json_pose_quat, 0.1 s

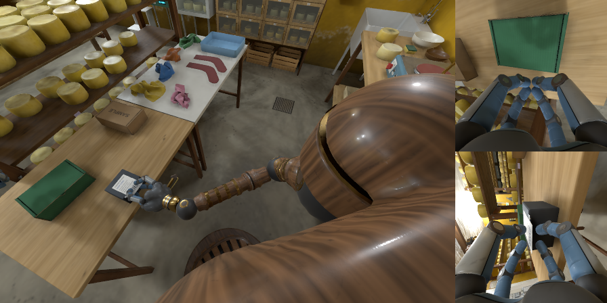R 546 169 76, 79 57 -23, -54 48 -69, 36, tips 0 -28 179, 27 0 178, 0 28 179, -27 0 178. L 798 588 191, 16 -30 -94, -94 25 -24, 10, tips 0 16 178, 15 0 177, 0 -14 177, -14 0 177. Base. Camera 96 -34 814, 46 -29 -84, -53 -85 0
{"right": {"position": [0.546, 0.169, 0.076], "rotation": [0.620, -0.506, 0.597, -0.051], "gripper": 0.036, "thumb": [0.000, -0.028, 0.179], "index": [0.027, 0.000, 0.178], "middle": [0.000, 0.028, 0.179], "ring": [-0.027, 0.000, 0.178]}, "left": {"position": [0.798, 0.588, 0.191], "rotation": [0.025, 0.588, -0.790, 0.171], "gripper": 0.010, "thumb": [0.000, 0.016, 0.178], "index": [0.015, 0.000, 0.177], "middle": [0.000, -0.014, 0.177], "ring": [-0.014, 0.000, 0.177]}, "base": [0.000, 0.000, 0.000]}

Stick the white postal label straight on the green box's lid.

{"right": {"position": [0.545, 0.168, 0.077], "index": [0.028, 0.000, 0.179], "middle": [0.000, 0.028, 0.178], "ring": [-0.028, 0.000, 0.179]}, "left": {"gripper": 0.014, "thumb": [0.000, 0.018, 0.178], "index": [0.018, 0.000, 0.179], "middle": [0.000, -0.018, 0.179], "ring": [-0.017, 0.000, 0.179]}}
